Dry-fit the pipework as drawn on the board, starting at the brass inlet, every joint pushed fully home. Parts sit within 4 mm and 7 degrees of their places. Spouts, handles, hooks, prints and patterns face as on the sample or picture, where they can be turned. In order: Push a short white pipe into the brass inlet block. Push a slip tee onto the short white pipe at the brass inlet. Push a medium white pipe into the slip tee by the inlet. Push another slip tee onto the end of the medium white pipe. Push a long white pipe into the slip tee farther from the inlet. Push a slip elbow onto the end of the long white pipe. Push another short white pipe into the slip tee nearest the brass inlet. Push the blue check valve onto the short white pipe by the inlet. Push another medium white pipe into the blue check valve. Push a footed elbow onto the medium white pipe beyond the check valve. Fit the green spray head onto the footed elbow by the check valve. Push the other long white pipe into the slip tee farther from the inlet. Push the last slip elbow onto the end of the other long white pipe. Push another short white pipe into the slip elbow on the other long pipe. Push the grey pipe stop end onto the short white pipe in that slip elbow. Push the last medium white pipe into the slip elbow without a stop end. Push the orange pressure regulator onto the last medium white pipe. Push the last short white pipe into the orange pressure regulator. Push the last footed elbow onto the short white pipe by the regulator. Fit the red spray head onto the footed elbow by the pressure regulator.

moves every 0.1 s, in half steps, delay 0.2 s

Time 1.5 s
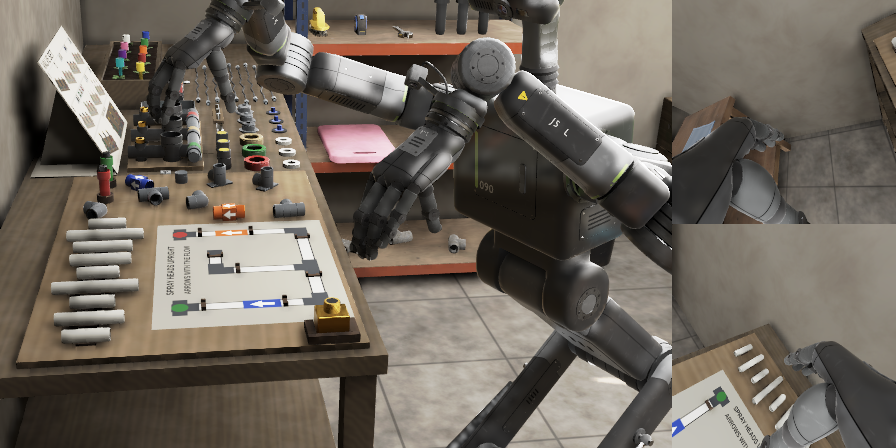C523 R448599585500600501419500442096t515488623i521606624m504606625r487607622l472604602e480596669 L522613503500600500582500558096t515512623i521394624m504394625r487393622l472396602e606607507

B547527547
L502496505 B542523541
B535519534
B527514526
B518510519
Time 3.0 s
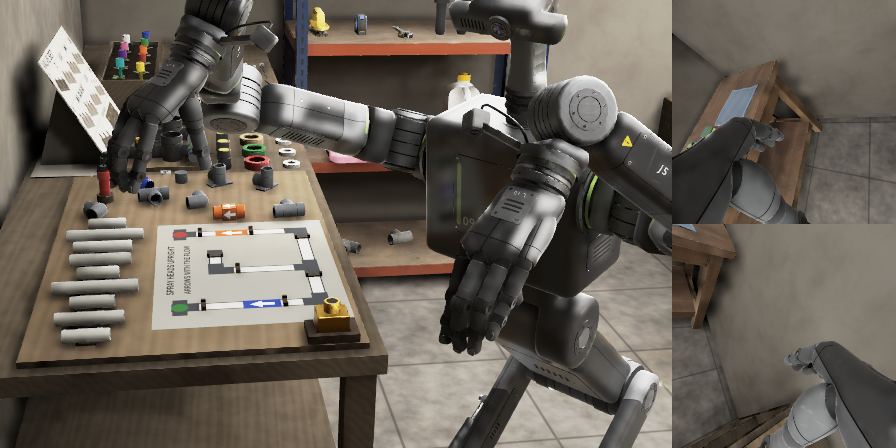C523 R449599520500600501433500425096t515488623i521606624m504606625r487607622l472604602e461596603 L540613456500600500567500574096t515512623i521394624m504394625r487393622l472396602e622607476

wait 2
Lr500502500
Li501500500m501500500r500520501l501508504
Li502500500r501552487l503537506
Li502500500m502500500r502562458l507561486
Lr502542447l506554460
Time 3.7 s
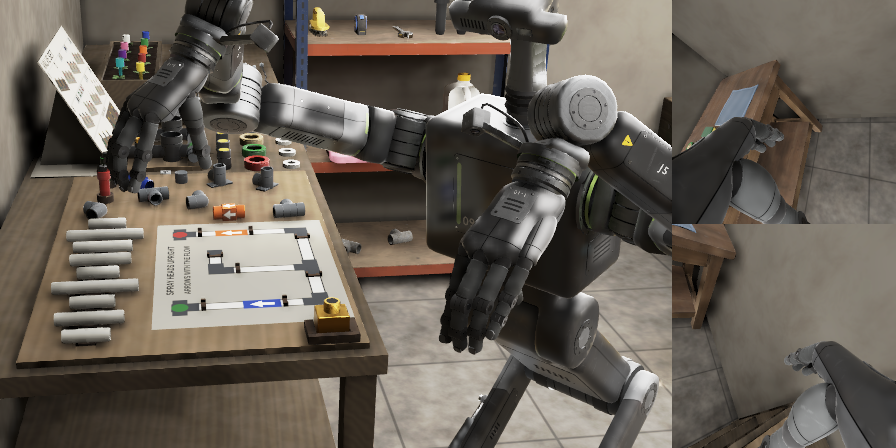C523 R449599521500600500433500425096t515488623i521606624m504606625r487607622l472604602e461596603 L540613456500600500567500574096t515512623i521394624m504394625r488399622l472397603e622607476

Lr502515460l505527455
Lr501502486l501504473
Lr500500498l500500491
Lr500500498
Rr500499500 Lr500500498l500500498
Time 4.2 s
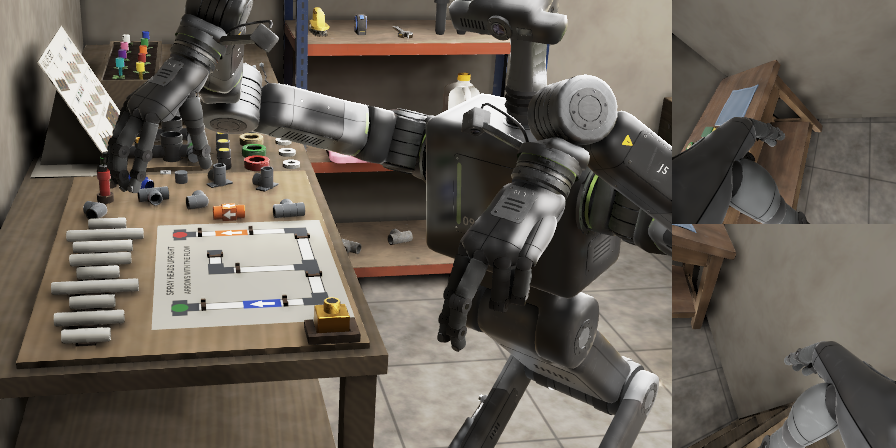C523 R449599521500600500433500425096t515488623i521606624m504606625r487607622l472604602e461596603 L540613456500600500567500574096t515512623i523394624m506394625r490460569l479461565e622607476

Ri501500500m501500500r500480501l501492504 Lr500500498
Ri502500500m502500500r501448487l503463506 Lr500500498l500500498
Ri502500500r502437457l507439486 Ll500500498
Rr502458447l506446460
Rr502486460l505473455
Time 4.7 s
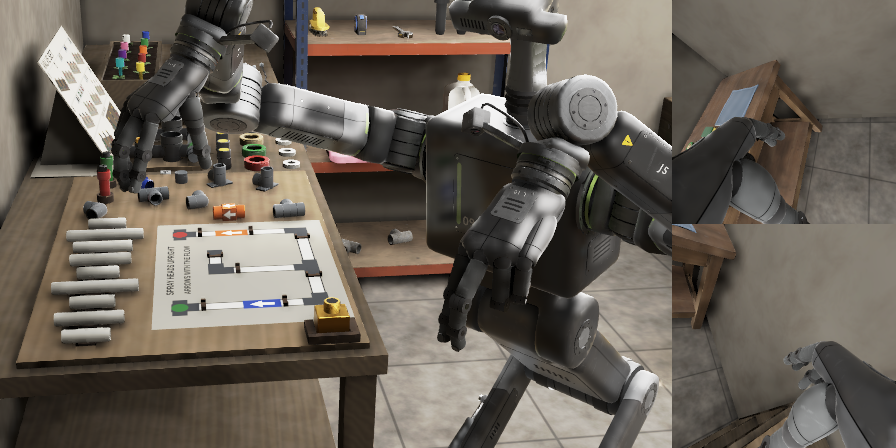C523 R450599521500600500433500425096t515488623i522605624m505606625r488568617l473580609e461596603 L540613456500600500567500574096t515512623i523394624m506394625r490460567l479461561e622607476

Rr501499487l501496473
Rr500500498l500500491
Rr500500498
R502498501l500500498
R505500498499498497500
R507500494495498496500r500500498l500500498
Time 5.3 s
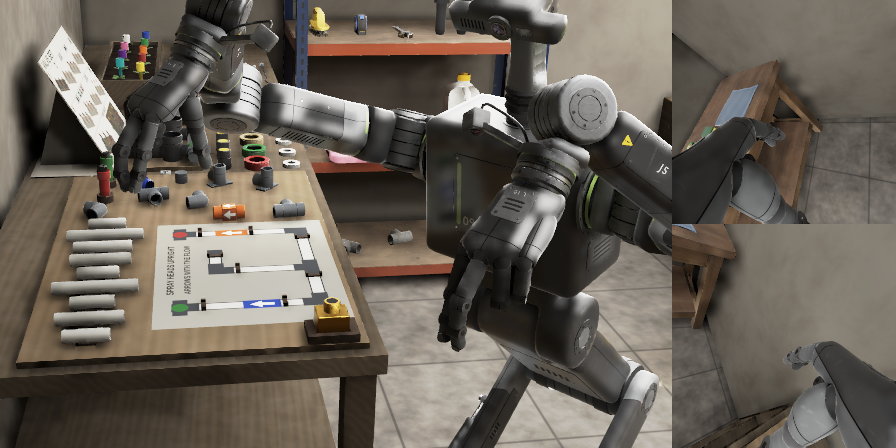C523 R449599521500600500433500425096t515488623i523606624m506606625r490540569l479538563e461596603 L540613456500600500567500574096t515512623i523394624m506394625r490460566l478461560e622607476

R511500489492498493500r500500499l500500498e499500502
R514500484491496490500e500494504
R520502480488494487500e499494508
R524502477485494484500e498498506
R528498472484496481500e500498506
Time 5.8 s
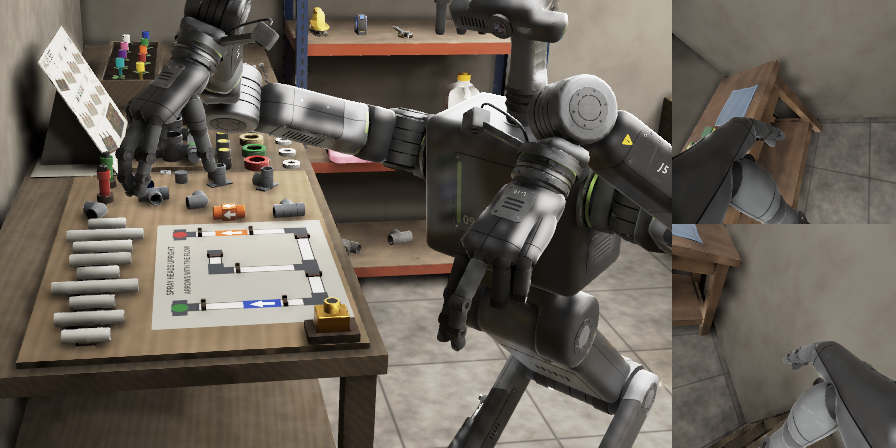C523 R452599518505600496435500424096t515488623i523606624m506606625r490540566l478539560e461596603 L540612456500600500567500574096t515512623i523394624m506394625r490460566l478461560e623607476

R531498469481496478500e499496508
R533496468478496473500e498498506
R538490467478496468500e498498510
R540486466475498463500e498496510
R540482466472500460500e497496514
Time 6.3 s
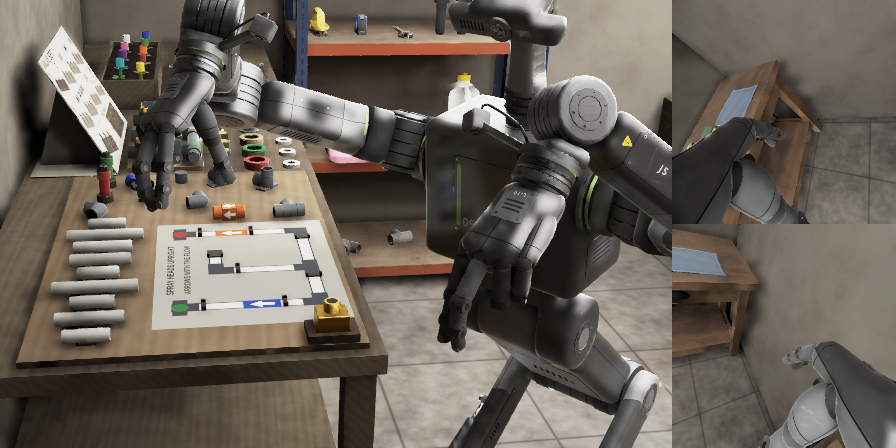C523 R460599509523596482438500421096t515488623i523606624m506606625r490540566l478539560e461595605 L540613456500600500567500574096t515512623i523394624m506394625r490460566l478461560e622608475

R539476465473502453500e498498512
R534468466470504448500e497498509
R525458467470508444500e498496512
R516450470468512437500e497496514
R503444474468516432500e496496516
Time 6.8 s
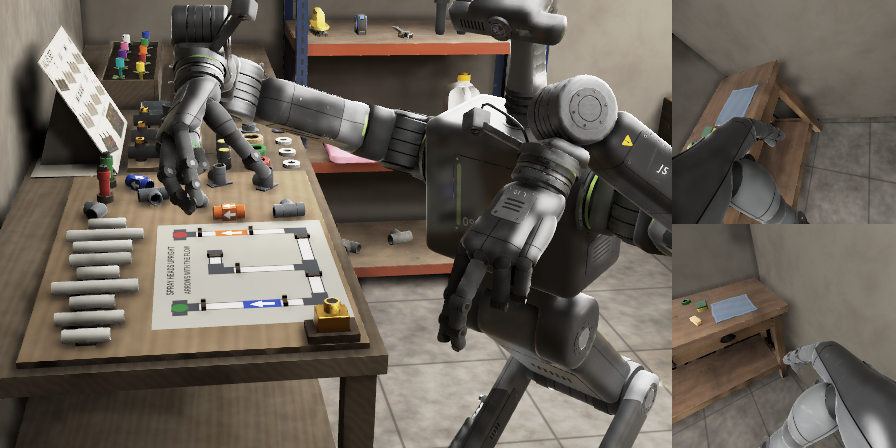C523 R471593498556573461439505421096t515488623i523606624m506606625r490540566l478539560e460593608 L540612456500600500567500574096t515512623i523394624m506394625r490460566l478461560e622607476

R486436475467520428500e496498516
R466432481468522424500e498496516
R444432485468528420500e498496516
R424436493469532418500e498494516
R409448503471532419500e496500516
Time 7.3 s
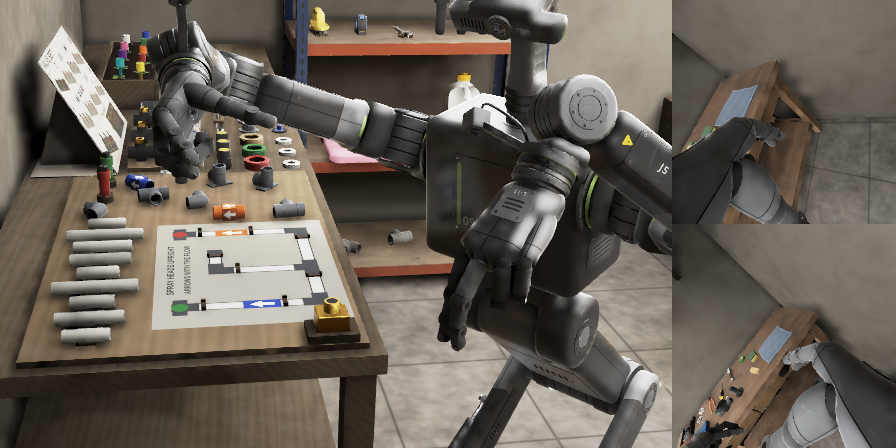C523 R470577490576516437435522427096t515488623i523606624m506606625r490540566l478539560e459592612 L540613456500600500567500574096t515512623i523394624m506394625r490460566l478461560e622607476

R407466508474530420500e497500514
R420488509481524425500e497502507
R443508504487516431500e499502504
R464526499494508436500e498504499
R481538495497502439500e498506495
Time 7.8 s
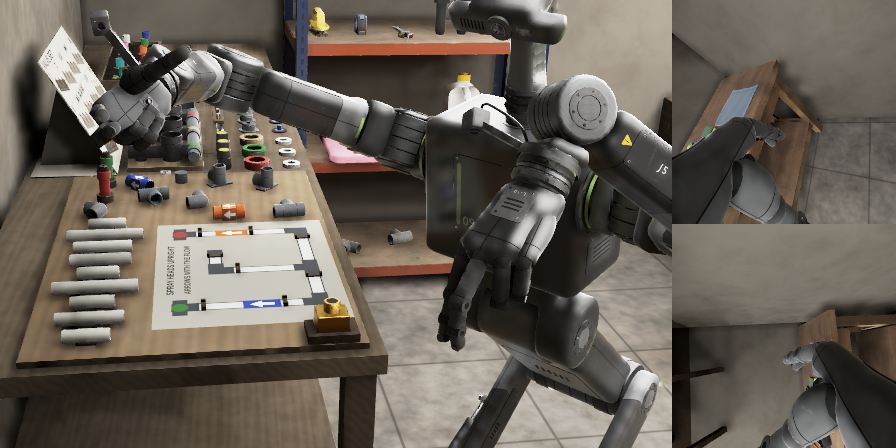C523 R448564489545453424443551435096t515488623i523606624m506606625r490540566l478539560e459591616 L540613456500600500567500574096t515512623i523394624m506394625r490460566l478461560e622607476

R490546492502500439500e498508495
R492552493503500439500e497512497
R492558493505500440500e498510495
R490564492507500441500
R494566493509502441500
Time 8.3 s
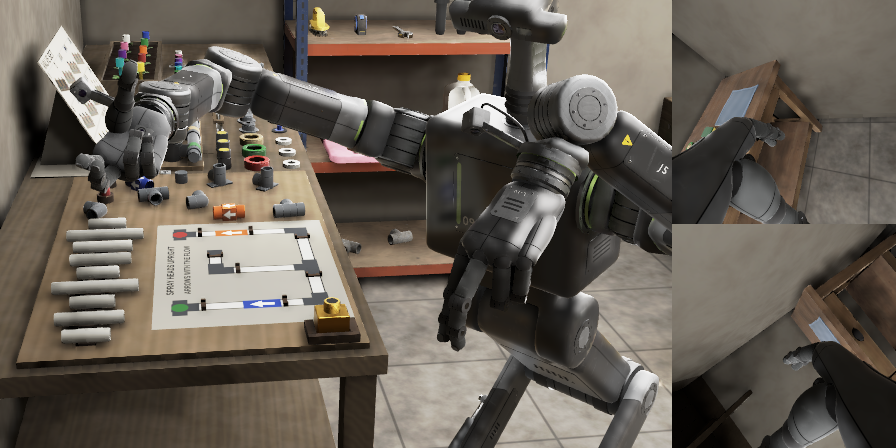C523 R440574487510436423476573436096t515488623i523606624m506606625r490540566l478539560e458593616 L540613456500600500567500574096t515512623i523394624m506394625r490460566l478461560e622607476

R495574496511504442500
R498578499512504440500e498510495
R502582501513504441500e498510495
R506588502516506440500
R509594503517506438500e500504494
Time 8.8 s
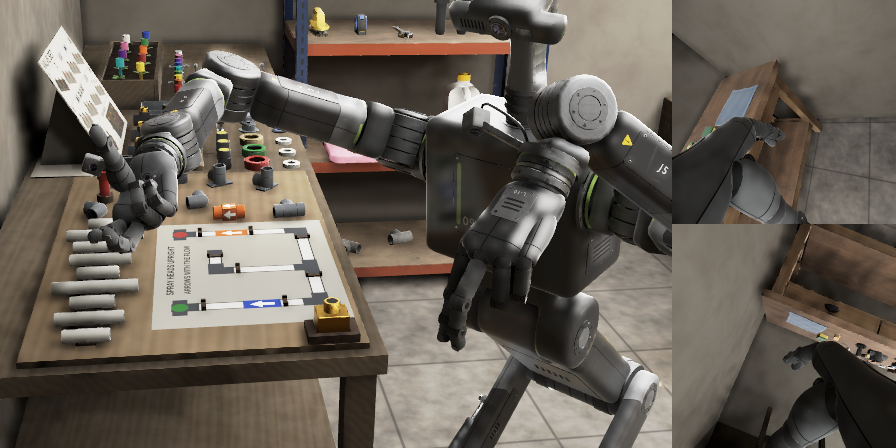C523 R437592485477446419515580442096t515488623i523606624m506606625r490540566l478539560e458595615 L540612456500600500567500574096t515512623i523394624m506394625r490460566l478461560e622607476

R507586509518508441500e501504496
R500580517519514437500e499504497
R483578528523524427500e498506499
R461566543526538414500
R447552557526548407500
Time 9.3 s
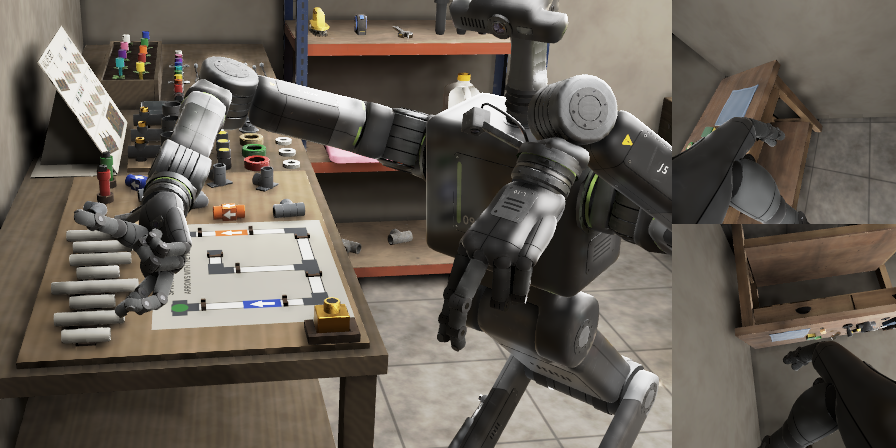C523 R436617486449479416553569451096t515488623i523606624m506606625r490540566l478539560e457597615 L540613456500600500567500574096t515512623i523394624m506394625r490460566l478461560e623607476

R446530565523554410500
R454518571520552418500e496504511
R465508570519550422500e496506511
R477506568519546426500e497504507
R484496565516544433500e500498511
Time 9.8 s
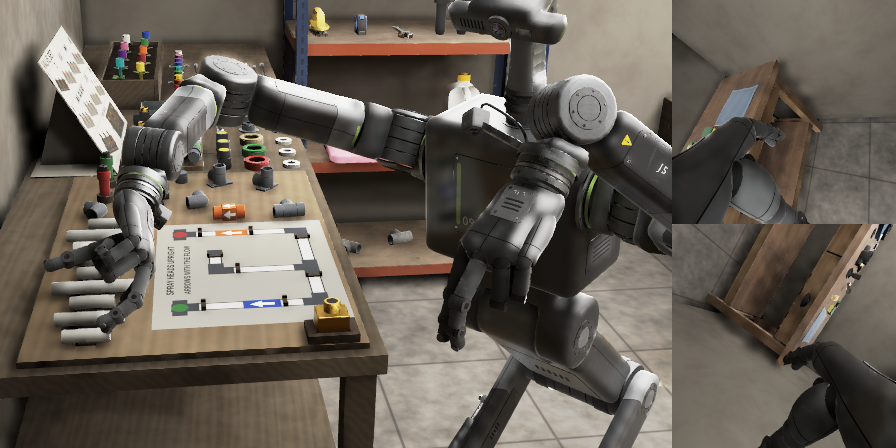C523 R423631501429544445570530435096t515488623i523606624m506606625r490540566l478539560e456597618 L540612456500600500567500574096t515512623i523394624m506394625r490460566l478461560e622607476

R491496565514542439500e497504509
R495488560513538443500e498502510
R498482557513534449500e499500508
R499484553513532454500e500502506
R501482549511530459500e498502506
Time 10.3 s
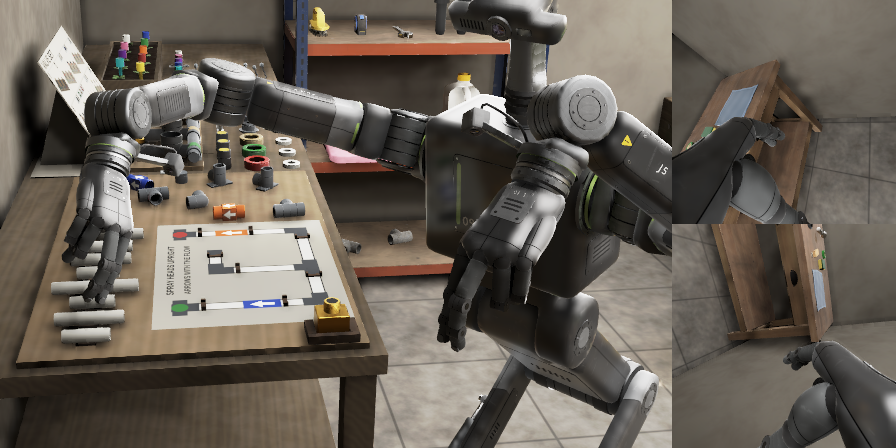C523 R420633519455586478549503413096t515488623i523606624m506606625r490540566l478539560e456598621 L540612456500600500567500574096t515512623i523394624m506394625r490460566l478461560e622607476

R503480544511526466500e500500506
R502482539509524469500
R503484533508520473500
R502486529507516477500
R504488523506512483500
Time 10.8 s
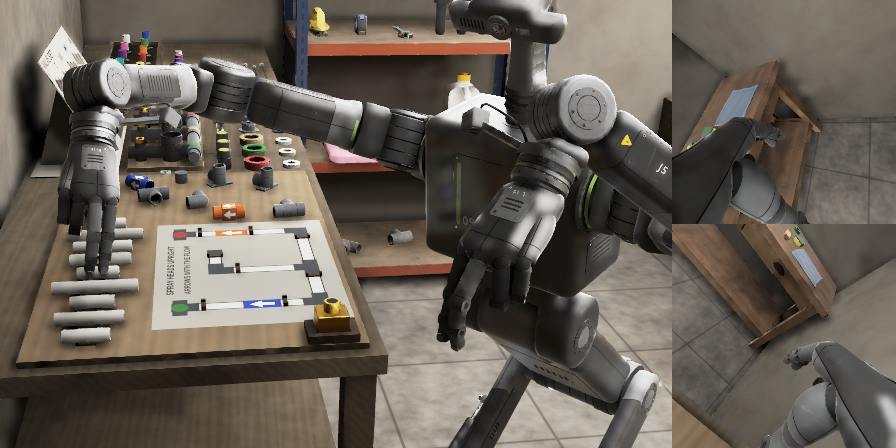C523 R422630532485599494526498403096t515488623i523606624m506606625r490540566l478539560e455598624 L540613456500600500567500574096t515512623i523394624m506394625r490460566l478461560e622607476

R504490518505510487500
R504492512503506493500
R502496507501502496500
hold
R502498501
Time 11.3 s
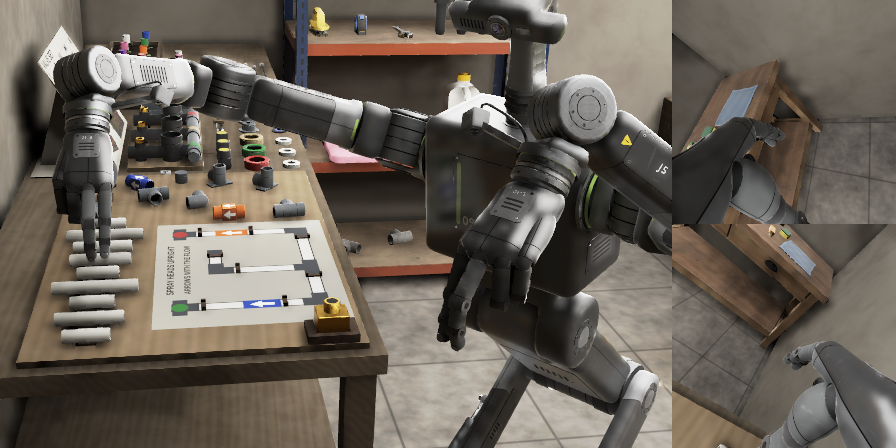C523 R423627537500600500515500401096t515488623i523606624m506606625r490540566l478539560e455598625 L540613456500600500567500574096t515512623i523394624m506394625r490460566l478461560e622607476

hold
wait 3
R504496501
hold
R503496503
hold
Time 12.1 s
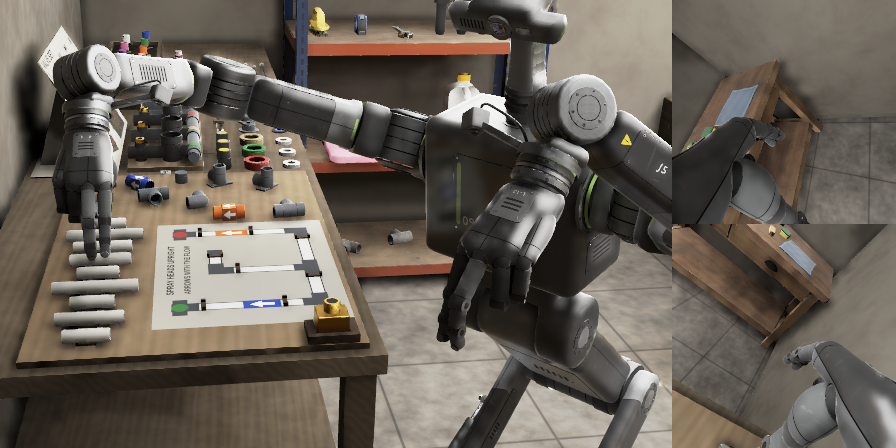C523 R423627538500600500515500401096t515488623i523606624m506606625r490540566l478539560e455597625 L540612456500600500567500574096t515512623i523394624m506394625r490460566l478461560e622607476

hold
R499502502t500502501i500495501m500498500
R496510505t500507501i500489501m500492500
R488526510t500511501i501486501m500488500
R481544516t500512501i501488500m500488500
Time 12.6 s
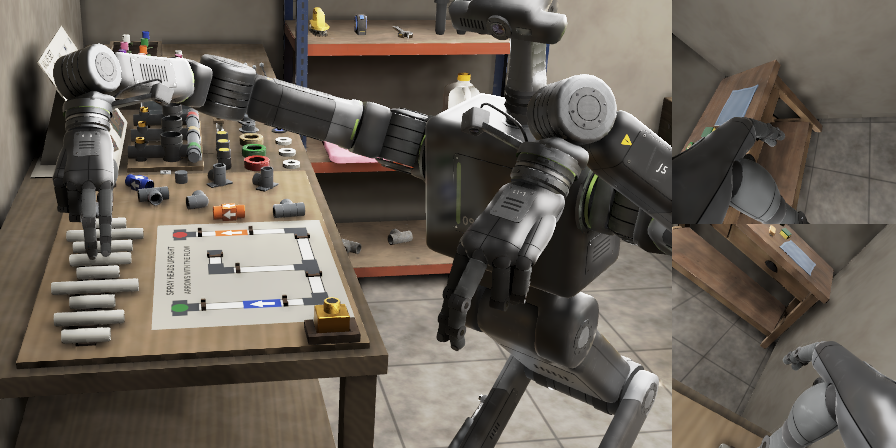C523 R423627538500600500515500401096t515488623i523604625m506606625r490540566l478539560e455598625 L540612456500600500567500574096t515512623i523394624m506394625r490460566l478461560e622607476

R471560521t500512500i500489500m500488500
R465574525t500512500i500496500m500488500
R462582527t500505500i500495500m500494500
R462582527t500505500i500496500m500495500
R462582527t500505500i500498500
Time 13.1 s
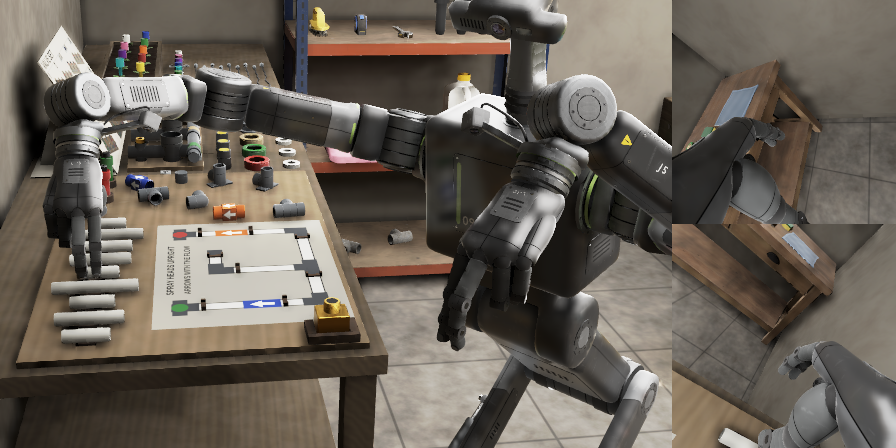C523 R416640542500600500515500401066t515506624i524586626m506588625r490540566l478539560e453604627 L540612456500600500567500574096t515512623i523394624m506394625r490460566l478461560e622607476

R465580525t501525497i499490499m500488498r500500498l501501498
R473570522500502500500t500502500i500499500m501498500r499500500l501500500
R480554514r500500501e500522496
R490536509m500505501r500500501l500500501e500510496
R496518505
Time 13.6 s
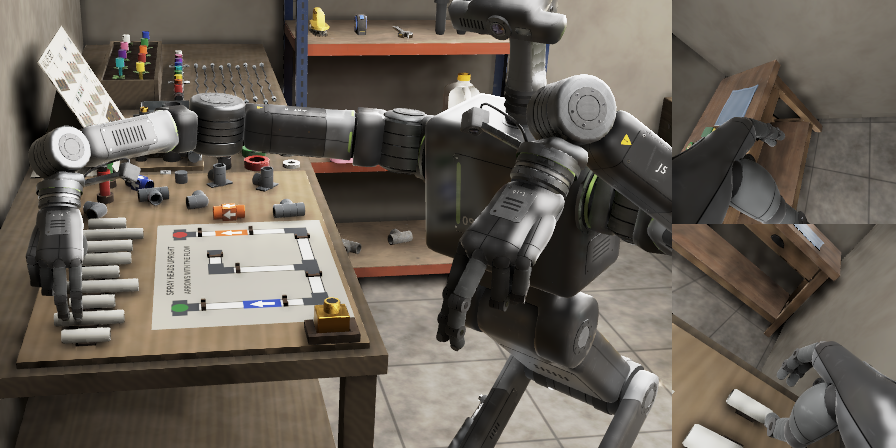C523 R407661548500600500515500401039t516523624i523578625m506577624r490540565l479539559e452615629 L540612456500600500567500574096t515512623i523394624m506394625r490460566l478461560e622607476

hold
hold
hold
R502498501
Rt500504500i500497500m500497500
R502506501t500510500i500492500m500492500
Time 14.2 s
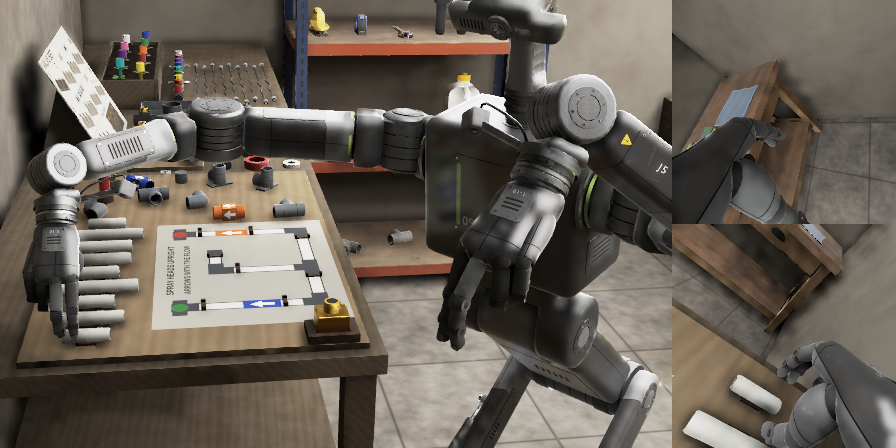C523 R405667549500600500514500401055t515512625i524581626m506582625r490540566l479539560e452617628 L540612456500600500567500574096t515512623i523394624m506394625r490460566l478461560e622607476

R502514501t500513500i500488500m500488500
R502522501t500512500i500488500m500488500
R502526501t500511500i500487500m500488500
R502522501t500504499i500496499m500497499
R502514501t502523492i498487496m500488495r500500498l500500498
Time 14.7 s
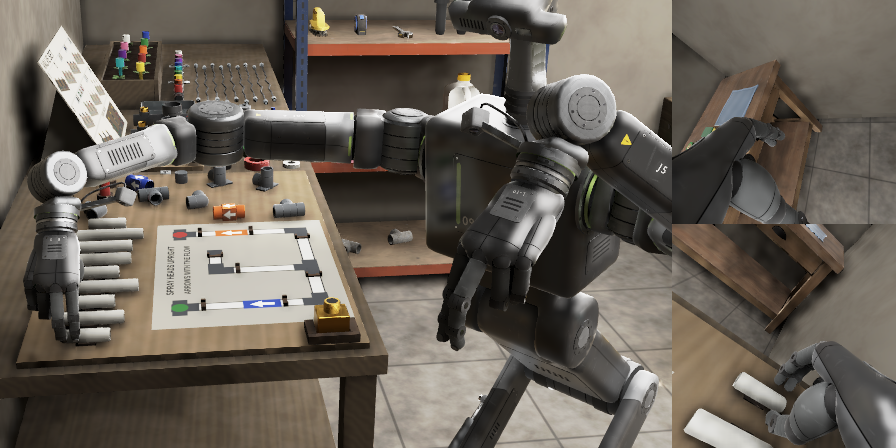C523 R405671549500600500514500401028t515525625i524569626m506569625r490540566l479539560e452618628 L540612456500600500567500574096t515512623i523394624m506394625r490460566l478461560e622607476

R502504501499498502500t500502500i500497500m500496500r500500499l501500500
Rt501513496i499492498m500493498l500500499
Rt504533484i498482493m499484493r500500498l500500498
Rt507548469i496474487m499477486r500500497l500500497
Rt506544474i496477490m499479489
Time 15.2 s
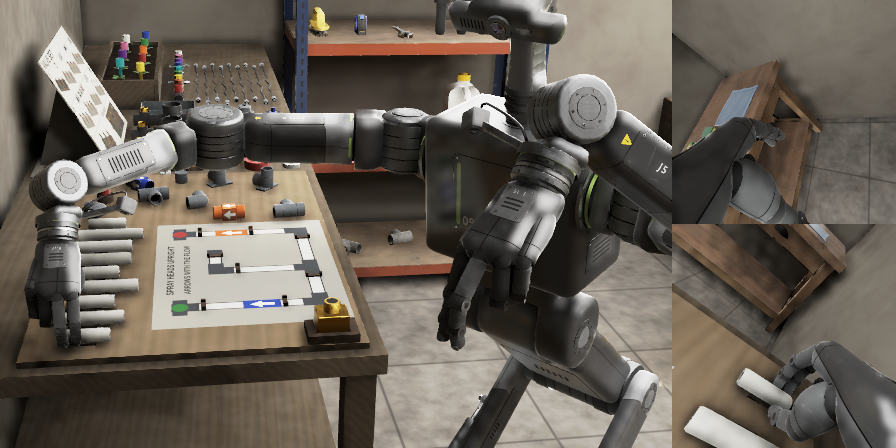C523 R405673549500600500515500401016t515531624i523562625m506563625r490540565l479539559e452620628 L540612456500600500567500574096t515512623i523394624m506394625r490460566l478461560e622607476

Rt506542476i496476490r500500497l501501498
Rt506539479i499477490m502480490r500500497l501501498
Rt506535482i503478491m505484492l501501498
R503496499t503532485i501481493m504487494r500500497l500500498
R504490501t501527489i496486495m501489495l500500498
